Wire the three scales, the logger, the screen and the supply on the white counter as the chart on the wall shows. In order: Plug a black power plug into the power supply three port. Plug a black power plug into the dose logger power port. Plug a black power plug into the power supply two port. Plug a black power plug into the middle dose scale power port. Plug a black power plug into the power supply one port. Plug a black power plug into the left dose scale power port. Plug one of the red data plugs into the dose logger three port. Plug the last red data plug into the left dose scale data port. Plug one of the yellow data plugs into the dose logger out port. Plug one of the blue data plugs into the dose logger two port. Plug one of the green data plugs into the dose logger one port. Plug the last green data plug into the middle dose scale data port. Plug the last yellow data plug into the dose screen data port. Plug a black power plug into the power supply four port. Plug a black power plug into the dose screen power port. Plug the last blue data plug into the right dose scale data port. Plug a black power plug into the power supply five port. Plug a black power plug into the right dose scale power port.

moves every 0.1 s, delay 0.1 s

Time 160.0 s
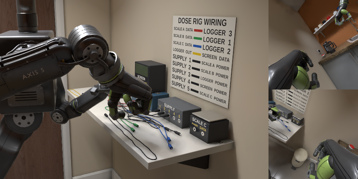C514 R499561416494597522588494548010t518529606i517565608m506543574r490540566l479539560e413540373 L508588509548565441454576546009t518470606i517435608m506457574r490460566l478461560e417614577

L497513509510507501500e514483537
L498515514511507502500e514479540
L499518520512506504500e514475542
L500519527513504505500e512470543
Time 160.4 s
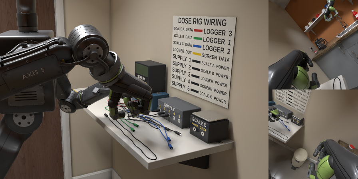C514 R500561416494597522588494548010t518529606i517565608m506543574r490540566l479539560e413540373 L506595514540575448457566562009t518470606i517435608m506457574r490460566l478461560e422606593

L501519535513502505500e508466544
L502519543514500506500e505461543
L502518552515498508500e501457542
L502516560515496508500e496453539
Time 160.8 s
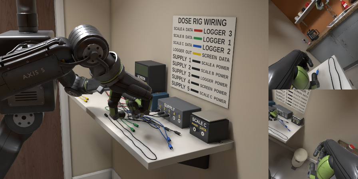C514 R500561416494597522588494548010t518529606i517565608m506543574r490540566l479539560e413540373 L506604531532588464453547575009t518470606i517435608m506457574r490460566l478461560e425592612

L502513568514493509500e490451537
L499509576514490509500e485450533
L495505582513488510500e478451529
L491500586511485510500e472451524
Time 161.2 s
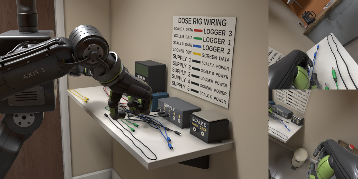C514 R500561416494597522588494548010t518529606i517565608m506543574r490540566l479539560e413540373 L506610563522597487439524575009t518470606i517435608m506457574r490460566l478461560e421571628

L486496588510482509500e468453518
L480491589509480508500e463456513
L473487588507479507500e458460508
L467484584504477506500e455466503
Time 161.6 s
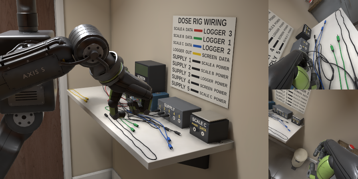C514 R500561416494597522588494548010t518529606i517565608m506543574r490540566l479539560e413540373 L498608601510599505418505557009t518470606i517435608m506457574r490460566l478461560e407550636

L462482579502476505500e453471498
Re500501501 L457482572500476504500e453476493
L453483565499476502500
L450485557497476501500
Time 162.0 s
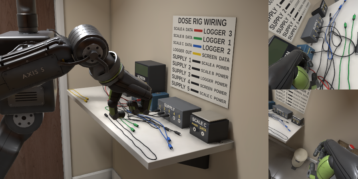C514 R499561416494597522588494548010t518529606i517565608m506543574r490540566l479539560e413540373 L479600635501600508403499524009t518470606i517435608m506457574r490460566l478461560e386537635

L449487549495477500500e456490484
Re500500500 L449491541494478499500e456508482
L449495535493478498500e457510479
L451499527493480497500e462508478
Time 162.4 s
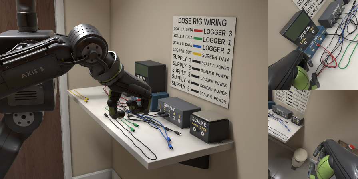C514 R499561416494597522588494548010t518529606i517565608m506543574r490540566l479539560e413540373 L456596654501600500401501490009t518470606i517435608m506457574r490460566l478461560e367532628

L457499520493483497500e468505479
L461501515493484497500e474507481
L466503511493486497500e476508481
L471504508494488496500e480509484
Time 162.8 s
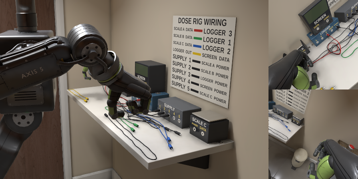C514 R499561416495597522588494548010t518529606i517565608m506543574r490540566l479539560e413540373 L438596662507599490407504464009t518470606i517435608m506457574r490460566l478461560e353535618

L476504505495490497500e485507485
L481504503496492498500e488507488
L487503502496494498500
L492502501497496498500
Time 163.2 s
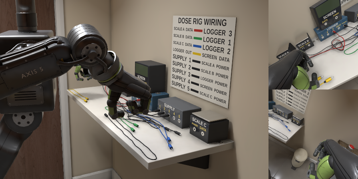C514 R499561416495597522588494548010t518529606i517565608m506543574r490540566l479539560e413540373 L428598663514598485413505451009t518470606i517435608m506457574r490460566l478461559e346539612

L496501500
hold
hold
hold
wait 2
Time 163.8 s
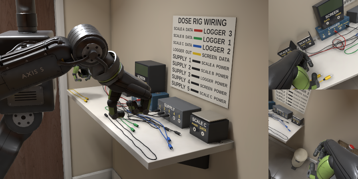C514 R499561416494597522588494548010t518529606i517565608m506543574r490540566l479539560e414540373 L426598663516597483414506449009t518470606i517435608m506457574r490460566l478461560e344540610

L503500501
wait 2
L501499500
hold
L501502500
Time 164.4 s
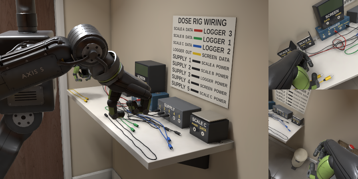C514 R499561416495597522588494548010t518529606i517565608m506543574r490540566l479539560e414540373 L426598664516597483414505449009t518470606i517435608m506457574r490460566l478461559e344540610

L501511500
L501521500
L501531500500499501500
L501535500
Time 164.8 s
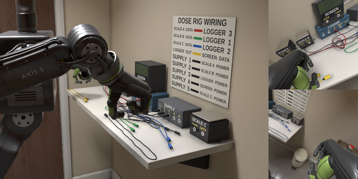C514 R499561416495597522588494548010t518529606i517565608m506543574r490540566l479539560e413540373 L426603664516597483414505449009t518470606i517435608m506457574r490460566l478461559e345541611

L501530500
L501521500
L501511499
hold
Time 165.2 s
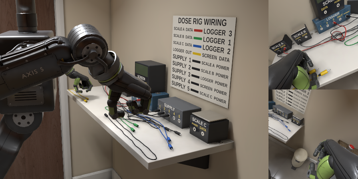C514 R499561416495597522588494548010t518529606i517565608m506543574r490540566l479539560e413540373 L426616664516597483415505448009t518470606i517435608m506457574r490460566l478461560e347545613

hold
hold
L504507495
L507515490
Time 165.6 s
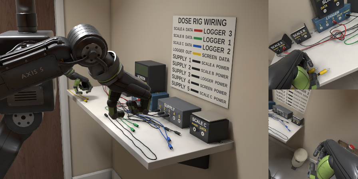C514 R499561416495597522588494548010t518529606i517565608m506543574r490540566l479539560e413540373 L426617663516597484415505448009t518470606i517435608m506457574r490460566l478461559e347545613

L507519490500500499500
L505519493
L502515496
L501510499
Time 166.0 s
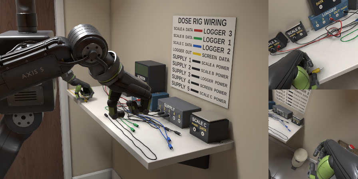C514 R499561416495597522588494548010t518529606i517565608m506543574r490540566l479539560e413540373 L429625660516597483415506448009t518470606i517435608m506457574r490460566l478461559e348547614

L501505500
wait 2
L501501500
L501502500
hold
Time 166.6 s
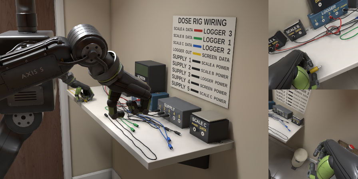C514 R499561416495597522588494548010t518529606i517565608m506543574r490540566l479539560e413540373 L429628659517597483415506448009t518470606i517435608m506457574r490460566l478461559e349549614

hold
L501500500t500496501i501505500
L501498500
Li501505500
Lt500498500i501505500
